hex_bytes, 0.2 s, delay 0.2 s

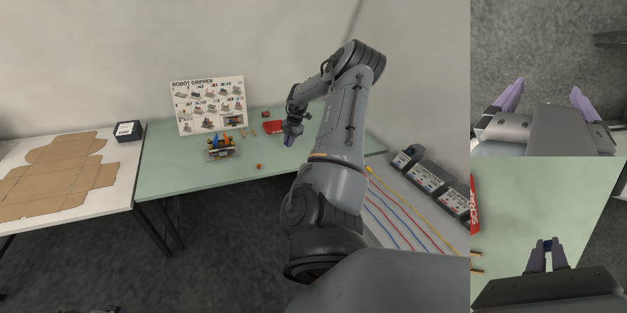R 269 578 697, 0 100 0, 60 0 -80, 17. L -321 671 1, 0 100 0, 10 0 99, 94. Base. Head -84 44. Camera 1446, 0 69 72, 100 0 0

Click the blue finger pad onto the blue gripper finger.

6206C97338008048B9FFF800800800800800800000800800800800800
